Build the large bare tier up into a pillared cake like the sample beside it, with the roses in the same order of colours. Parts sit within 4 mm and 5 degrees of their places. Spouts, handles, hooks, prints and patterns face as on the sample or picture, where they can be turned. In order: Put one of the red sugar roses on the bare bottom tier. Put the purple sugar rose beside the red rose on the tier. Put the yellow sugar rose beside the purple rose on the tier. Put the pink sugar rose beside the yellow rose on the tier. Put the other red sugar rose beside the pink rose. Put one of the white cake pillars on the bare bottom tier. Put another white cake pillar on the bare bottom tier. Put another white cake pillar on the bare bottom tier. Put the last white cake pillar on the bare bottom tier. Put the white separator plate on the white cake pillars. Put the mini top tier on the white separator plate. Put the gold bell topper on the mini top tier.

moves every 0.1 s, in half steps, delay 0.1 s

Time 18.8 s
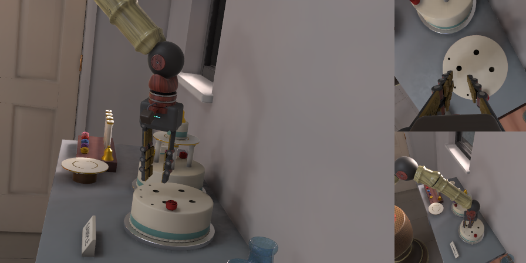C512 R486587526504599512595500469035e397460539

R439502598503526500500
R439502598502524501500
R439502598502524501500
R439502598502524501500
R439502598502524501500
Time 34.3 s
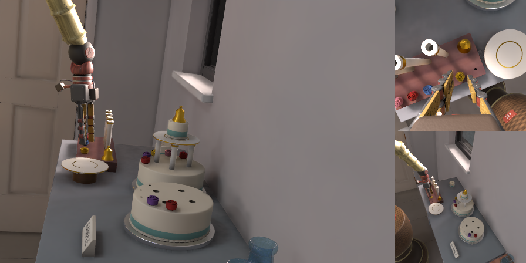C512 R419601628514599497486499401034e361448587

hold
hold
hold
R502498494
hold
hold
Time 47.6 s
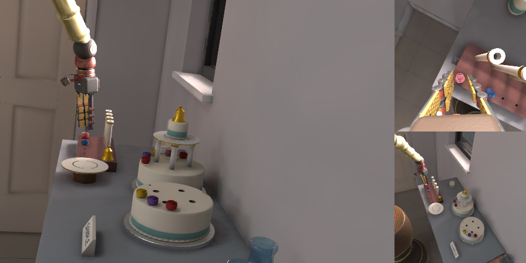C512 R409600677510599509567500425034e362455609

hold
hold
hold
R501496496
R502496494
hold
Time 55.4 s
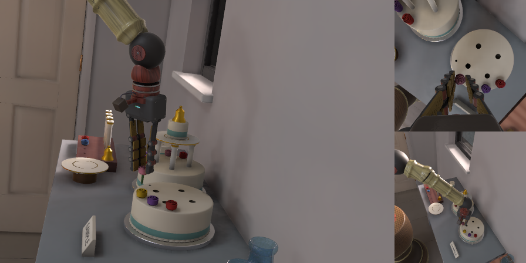C512 R479584527508599511580500440025e389454541

R497516500
R496524502
R497526500
R496530502
R496530502
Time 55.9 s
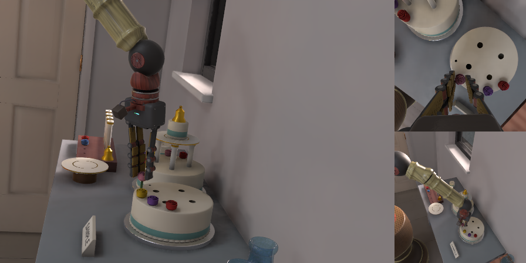C512 R479589527508599511580500440025e391456541

R496532502
R494528500
R494518500
hold
Re518498497
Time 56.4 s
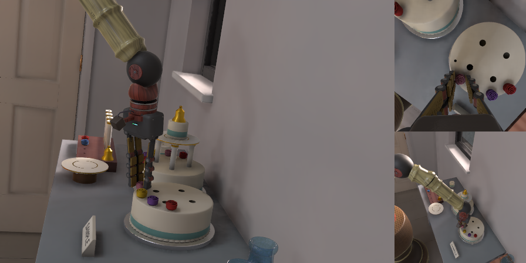C512 R478594527509599511580500440025e393459540

hold
hold
hold
R496500502502500501510
R497496500502500501509
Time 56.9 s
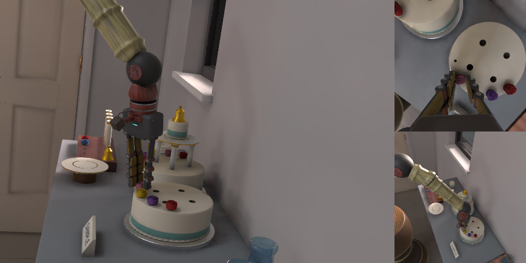C512 R478594527509599511580500440025e394458540

hold
hold
hold
hold
hold
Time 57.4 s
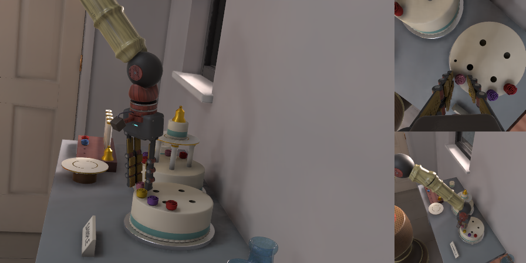C512 R478594527508599512580501440034e394458539

hold
R497482500
R496468502
R491460508498502499500
R482464518500504500500
R468474544500508500500
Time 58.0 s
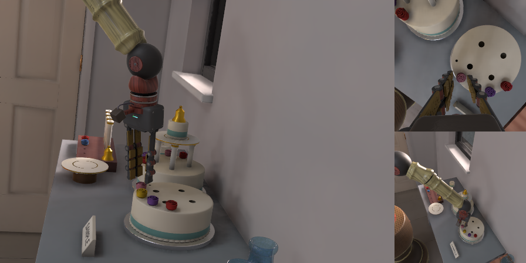C512 R477589528509599511580500440034e391456540

R451484569500512500500
R437494588500514500500
R432498594500514500500
R431504596500514500500
R431506596502516501500
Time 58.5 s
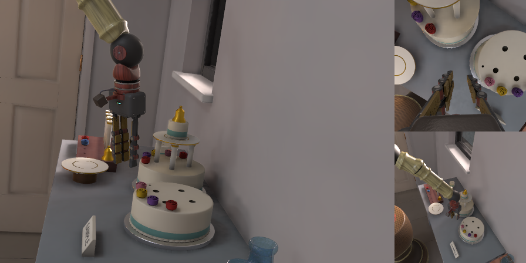C512 R464587547510599510572499431034e381448549

R432504597502516501500
R434504599502516501500
R437504601502514501500
R438504602502514501500
R442504604502514501500
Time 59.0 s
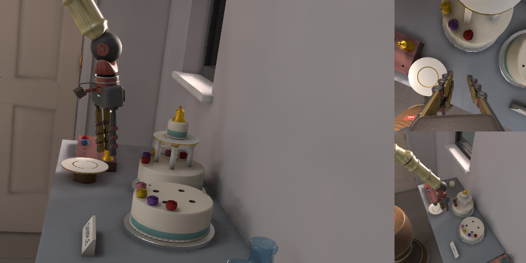C512 R447589573511599508562499422034e369443560

R444504605503516500500
R446504606503516500500
R448504606503516500500
R450504607502516501500
R453504607502514501500
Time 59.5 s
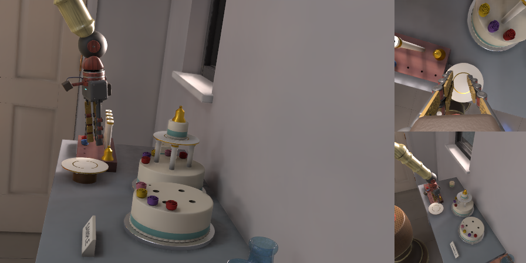C512 R433591600513599506550499413034e362441570

R456504610502514501500
R457504611503516500500
R462504612503516500500
R464502612504516501500
R464504612503514503500
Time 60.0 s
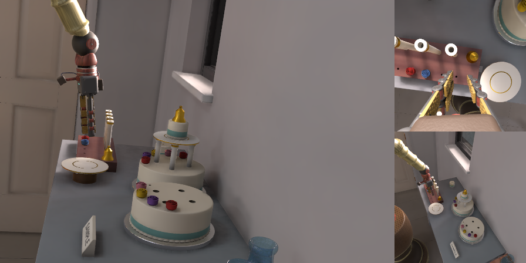C512 R422592628514599504538498407034e360443582

R466504610502514501500
R469506613503516500500
R470506609503516500500
R473514593503512500500
R480520570503510500500
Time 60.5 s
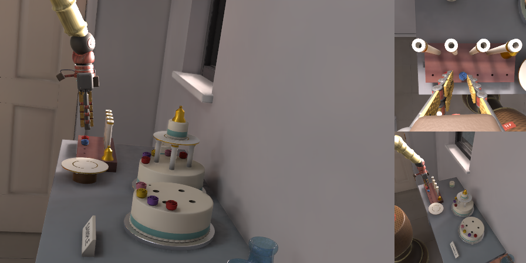C512 R413595657514599502524499403034e360448597

R489524538
R498522514503502503500
hold
R503502497
hold
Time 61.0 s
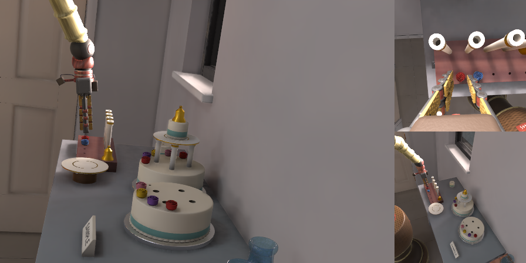C512 R411600664513599502521500402034e361452605

hold
hold
hold
R501498496
R502498494
hold
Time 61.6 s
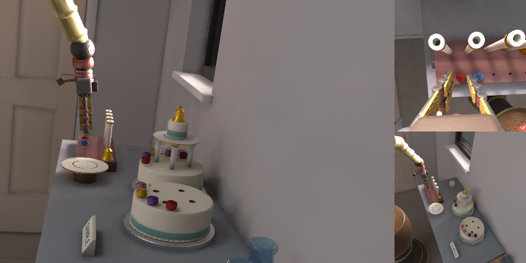C512 R411600664513599503521500402034e361452605

hold
hold
R497504497
R494512498
R495522496
R498526499
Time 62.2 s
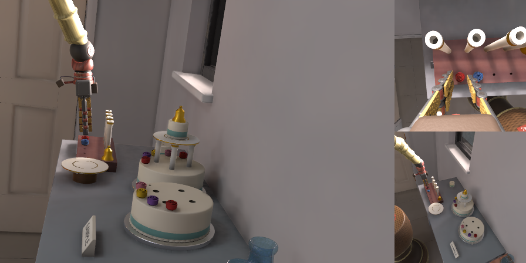C512 R410603664513599503521500402034e362453606

R500524497
R500516497
hold
hold
hold
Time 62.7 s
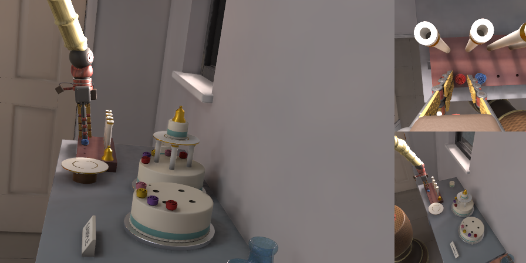C512 R410608664513599503521500402034e364456608

R500498497500500500486
hold
R500496497
hold
hold
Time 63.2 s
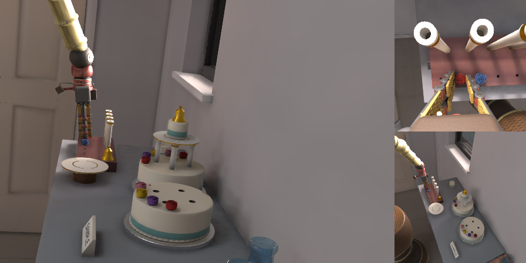C512 R410608664513599503521500402025e364456608

hold
hold
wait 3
R498484499
R498470499
R500450497
